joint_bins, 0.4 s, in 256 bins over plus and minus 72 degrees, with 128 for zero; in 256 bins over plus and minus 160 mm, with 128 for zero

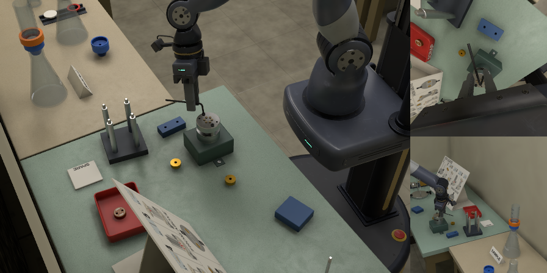R joints 15 24 100 21 59 7, 441 -31 134, 5 31 -95, -55 -78 -29, 23. Torso joints 420. Base. Camera 741 886 1009, -24 -66 -72, -93 36 -2

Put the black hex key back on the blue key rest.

150 148 118 166 153 83 54 128 128 128 128
